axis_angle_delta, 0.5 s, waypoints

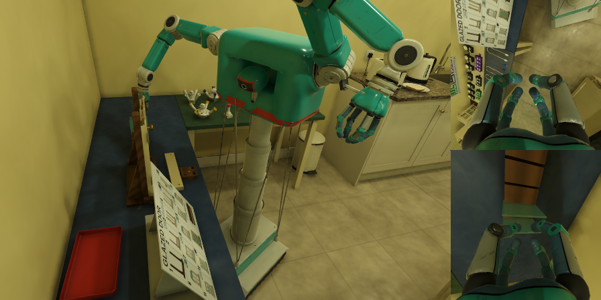R 248 -655 916, 18 -16 -97, 39 -90 21, 26, tips 0 -19 123, 20 0 123, 0 20 123, -20 0 123. L 274 442 1261, 30 -15 -94, -81 -56 -16, 19, tips 0 16 123, 17 0 123, 0 -16 123, -17 0 123. Base. Camera 940 606 1585, -63 -55 -55, -69 72 7

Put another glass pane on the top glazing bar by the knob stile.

right position: 0.8 -1.0 -1.5; rotation: 0.68 0.53 -0.50 16.1; gripper: 2.5; thumb: 0.0 0.0 0.0; index: 0.0 0.0 0.0; middle: 0.0 0.0 0.1; ring: 0.0 0.0 0.1
left position: 0.0 0.0 0.0; gripper: 1.9; thumb: 0.0 0.0 0.0; index: 0.1 0.0 0.0; middle: 0.0 -0.1 0.1; ring: 0.0 0.0 0.0
base: 0.0 0.0 0.0
